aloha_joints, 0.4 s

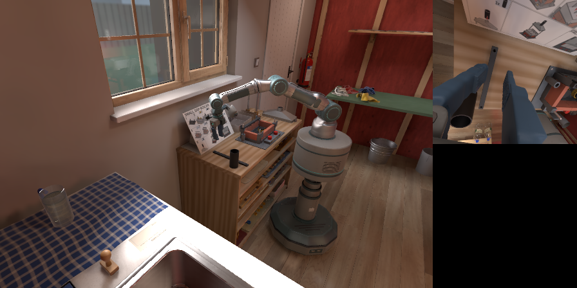R joints -93 59 50 -9 79 -132, 25 704 139, 15 -14 -98, 72 -67 21, 34. Torso joints 170. Base. Camera -1339 846 822, 87 -7 -48, -8 -100 1
[-1.629, 1.032, 0.870, -0.148, 1.387, -2.296, 0.37, 0.170, 0.000, 0.000, 0.000]

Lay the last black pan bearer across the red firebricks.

[-1.630, 1.098, 0.905, -0.151, 1.273, -2.277, 0.37, 0.170, 0.000, 0.000, 0.000]
